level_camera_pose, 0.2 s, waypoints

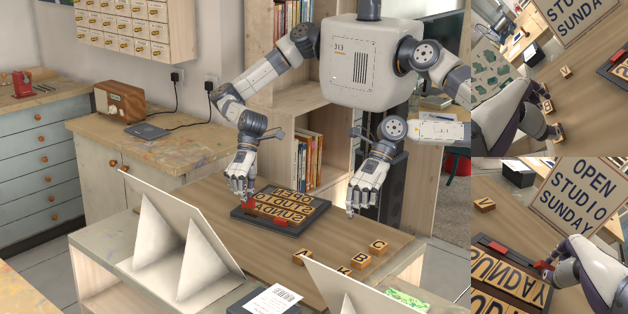R 21 740 1427, 13 99 -9, -55 0 -84, 0, tips 15 37 123, 17 60 125, 6 44 66, -10 40 58, -21 39 53. L 311 696 1269, 0 100 0, 70 0 71, 40, tips 15 -9 125, 15 -84 125, 6 -44 74, -10 -40 66, -22 -39 60. Base. Camera 825, -1 39 92, 100 2 0
R505685607513599491445500416000t500500500i500500500m500500500r500500500l500500500 L578674567500600500570500571040t500500500i500500500m500500500r500500500l500500500 B500500500

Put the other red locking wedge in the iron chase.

R507687604514599491445500416000t502515495i502486494m500500498l500501498 L578674567500600500570500571039t500499500m499500500r500500499
